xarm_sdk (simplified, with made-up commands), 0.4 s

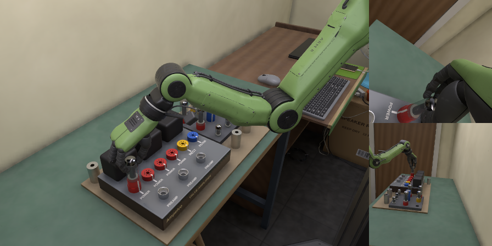R 647 -124 153, 9 -19 -98, 93 38 1, 20, tips 14 29 124, 24 63 125, 5 65 125, -10 43 56. Base. Camera 635 435 653, -17 -80 -58, -98 21 -1
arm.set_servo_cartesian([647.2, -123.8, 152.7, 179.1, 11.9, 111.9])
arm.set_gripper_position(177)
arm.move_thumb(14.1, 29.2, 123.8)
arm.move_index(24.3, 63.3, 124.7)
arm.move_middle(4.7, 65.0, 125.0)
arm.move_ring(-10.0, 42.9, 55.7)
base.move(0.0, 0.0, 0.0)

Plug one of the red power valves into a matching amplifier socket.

arm.set_servo_cartesian([647.2, -123.8, 152.8, 179.2, 12.2, 111.8])
arm.set_gripper_position(257)
arm.move_thumb(14.0, 24.3, 124.0)
arm.move_index(24.8, 68.7, 124.9)
arm.move_middle(4.7, 70.6, 125.3)
arm.move_ring(-10.0, 43.0, 55.8)
